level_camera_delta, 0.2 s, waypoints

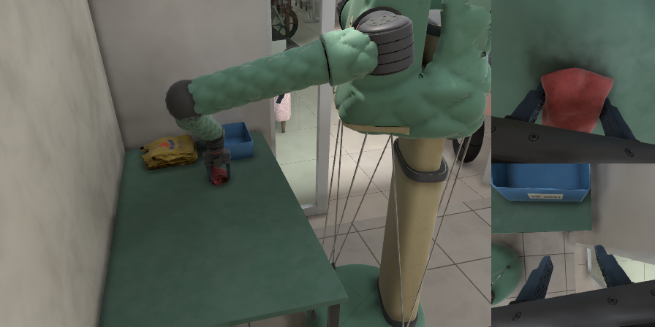R 95 700 1812, -37 92 11, -34 -24 91, 60. L -175 911 1460, 0 100 0, 99 0 14, 68. Base. Camera 923, -3 50 86, 100 7 0

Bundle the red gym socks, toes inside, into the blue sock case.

R500499500500499500500 L500500500500500499500 B500500500
